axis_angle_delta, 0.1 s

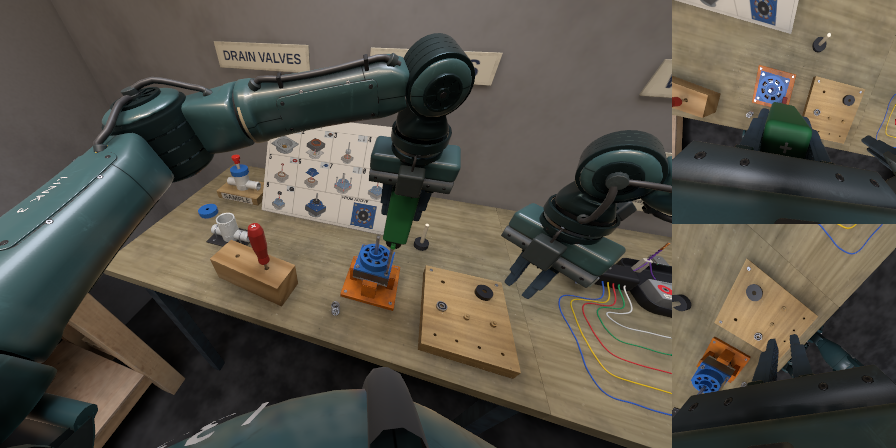R 397 -239 179, 0 0 -100, -74 -67 0, 18. L 458 -38 257, 22 -1 -98, -12 -99 -1, 42. Base. Head 10 41. Camera 110 15 515, 74 13 -66, 17 -99 0

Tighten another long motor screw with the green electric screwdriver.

right position: 0.1 0.0 0.0; rotation: 0.17 0.97 0.15 0.2
left position: 0.2 0.0 -1.3; rotation: -0.17 0.98 0.03 0.3; gripper: 3.2
base: 0.0 0.0 0.0
